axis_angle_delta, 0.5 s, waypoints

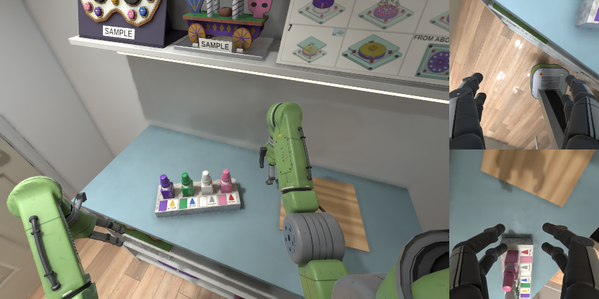R 527 -257 187, 0 0 -100, -100 2 0, 59, tips 19 -38 146, 18 37 147, -18 38 146, -18 -37 146. L 395 333 150, 0 0 -100, 0 -100 0, 126, tips 18 74 147, 18 -74 147, -18 -74 147, -18 74 147. Base. Head -10 45. Camera 113 -15 760, 70 -12 -71, -17 -99 0

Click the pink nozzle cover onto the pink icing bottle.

right position: -1.7 -1.5 0.0; rotation: -0.97 0.22 0.05 0.4; gripper: 6.0; thumb: 0.0 0.0 0.1; index: 0.0 0.1 0.0; middle: 0.0 -0.1 0.0; ring: 0.0 0.0 0.0
left position: 0.0 0.0 0.0
base: 0.0 0.1 0.0
